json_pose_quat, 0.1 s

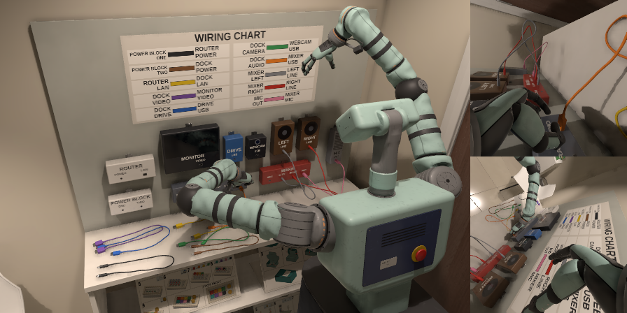R 534 -81 606, 44 -29 -85, 27 94 -19, 81, tips 13 -10 103, 18 89 104, 3 90 105. L 614 173 122, 59 -4 -81, 4 100 -3, 12, tips 18 -22 90, 16 -54 92, 5 -38 53. Base. Camera -511 614 921, 82 -30 -48, -34 -94 1
{"right": {"position": [0.534, -0.081, 0.606], "rotation": [0.246, 0.110, 0.955, -0.126], "gripper": 0.081, "thumb": [0.013, -0.010, 0.103], "index": [0.018, 0.089, 0.104], "middle": [0.003, 0.090, 0.105]}, "left": {"position": [0.614, 0.173, 0.122], "rotation": [0.311, 0.015, 0.950, -0.019], "gripper": 0.012, "thumb": [0.018, -0.022, 0.090], "index": [0.016, -0.054, 0.092], "middle": [0.005, -0.038, 0.053]}, "base": [0.000, 0.000, 0.000]}

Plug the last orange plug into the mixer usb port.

{"right": {"position": [0.535, -0.081, 0.606]}, "left": {"position": [0.589, 0.173, 0.156], "rotation": [0.307, 0.012, 0.951, -0.017], "gripper": 0.013, "thumb": [0.016, -0.022, 0.090], "index": [0.015, -0.056, 0.092], "middle": [0.005, -0.037, 0.057]}}
